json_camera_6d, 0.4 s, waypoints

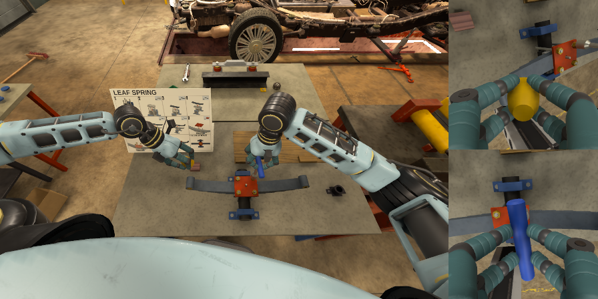R 116 39 555, 0 54 84, 100 4 -3, 11, tips 18 -17 131, 19 10 130, -19 15 131, -19 -12 129. L -126 42 573, 47 50 72, 86 -9 -50, 7, tips 18 11 130, 19 -11 129, -19 -11 130, -19 11 129. Base. Head 12 57. Camera 773, 0 -54 -84
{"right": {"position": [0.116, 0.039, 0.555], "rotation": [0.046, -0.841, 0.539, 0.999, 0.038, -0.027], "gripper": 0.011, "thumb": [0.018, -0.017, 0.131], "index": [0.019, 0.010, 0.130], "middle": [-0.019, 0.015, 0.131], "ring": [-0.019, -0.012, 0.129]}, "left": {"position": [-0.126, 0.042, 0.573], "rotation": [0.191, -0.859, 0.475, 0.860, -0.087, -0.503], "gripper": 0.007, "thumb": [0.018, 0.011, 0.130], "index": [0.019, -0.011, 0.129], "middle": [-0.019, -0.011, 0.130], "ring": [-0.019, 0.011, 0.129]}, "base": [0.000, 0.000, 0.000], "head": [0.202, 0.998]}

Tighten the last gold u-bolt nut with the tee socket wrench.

{"right": {"position": [0.116, 0.038, 0.553], "rotation": [-0.781, -0.527, 0.336, 0.625, -0.659, 0.419], "gripper": 0.001, "thumb": [0.018, 0.012, 0.115], "index": [0.022, -0.023, 0.109], "middle": [-0.017, -0.028, 0.095], "ring": [-0.016, 0.021, 0.108]}, "left": {"position": [-0.126, 0.042, 0.573], "rotation": [0.191, -0.859, 0.475, 0.860, -0.086, -0.503], "gripper": 0.000, "thumb": [0.016, -0.012, 0.118], "index": [0.022, 0.025, 0.103], "middle": [-0.016, 0.025, 0.104], "ring": [-0.016, -0.024, 0.104]}, "base": [0.000, 0.000, 0.000], "head": [0.199, 0.998]}
